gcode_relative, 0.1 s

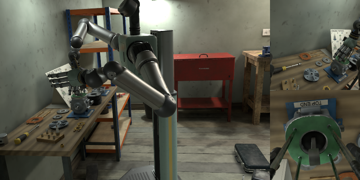R 423 -145 167, 0 3 -100, 34 94 3, 97, tips 0 -59 145, 23 88 139, 0 56 147, -23 89 139. L 452 339 372, 49 -87 -7, -85 -50 18, 126, tips 0 76 145, 23 -74 147, 0 -74 147, -23 -74 147. Base. Camera 378 1495 596, -19 -94 -27, -98 21 -5

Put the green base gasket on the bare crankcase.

T1 G91 G1 X0.0 Y0.0 Z0.0 A0.0 B0.0 C0.0 S111.4
T1 M100 (thumb) 0.0 -3.3 0.0
T1 M100 (index) 0.0 4.5 -3.0
T1 M100 (middle) 0.0 3.4 0.0
T1 M100 (ring) 0.0 3.1 -2.0
